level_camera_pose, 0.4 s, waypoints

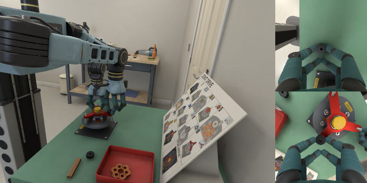R -72 306 599, 0 100 0, -57 0 82, 21, tips 18 -19 131, 19 18 131, -19 7 127, -19 -7 127. L -181 386 750, 0 100 0, 100 0 -2, 20, tips 19 19 131, 19 -18 131, -19 -6 128, -19 7 128. Base. Camera 403, 3 34 94, 100 -9 0
R482576400500600500443500582021t500500500i500500500m500500500r500500500 L455596438500600500600500498020t500500500i500500500m500500500r500500500 B500500500

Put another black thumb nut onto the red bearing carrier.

R483576397500600500491500600007t500499500i500500501 L455596438500600500600500498005t500491497i500516494m500503498r500496498
